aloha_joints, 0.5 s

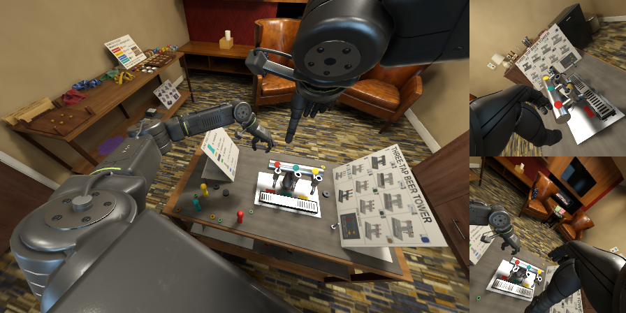R joints 149 9 -111 110 106 -67 94, 408 56 569, 0 0 -100, 100 0 0, 81, tips 13 -10 103, 18 89 104, 3 90 105, -11 90 102, -24 88 86. L joints 61 45 -65 85 91 -59 -38, 567 164 282, 2 0 -100, -37 93 -1, 36, tips 12 -15 105, 20 -63 106, 5 -63 106, -8 -34 55, -18 -33 50. Torso joints 928. Base. Camera 122 39 773, 56 32 -77, 49 -87 0
[1.062, 0.780, -1.143, 1.491, 1.581, -1.037, -0.662, 0.44, 0.012, -0.015, 0.105, 0.020, -0.063, 0.106, 0.005, -0.063, 0.106, -0.008, -0.034, 0.055, -0.018, -0.033, 0.050, 2.607, 0.152, -1.940, 1.924, 1.854, -1.167, 1.642, 1.00, 0.013, -0.010, 0.103, 0.018, 0.089, 0.104, 0.003, 0.090, 0.105, -0.011, 0.090, 0.102, -0.024, 0.088, 0.086, 0.928, 0.000, 0.000, 0.000]

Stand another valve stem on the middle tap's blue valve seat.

[1.009, 1.084, -1.027, 1.454, 1.840, -1.143, -1.019, 0.44, 0.012, -0.015, 0.105, 0.020, -0.063, 0.106, 0.005, -0.063, 0.106, -0.008, -0.034, 0.055, -0.018, -0.033, 0.049, 2.607, 0.152, -1.940, 1.923, 1.854, -1.168, 1.640, 1.00, 0.013, -0.010, 0.103, 0.018, 0.089, 0.104, 0.003, 0.090, 0.105, -0.011, 0.090, 0.102, -0.024, 0.088, 0.086, 0.928, 0.000, 0.000, 0.000]
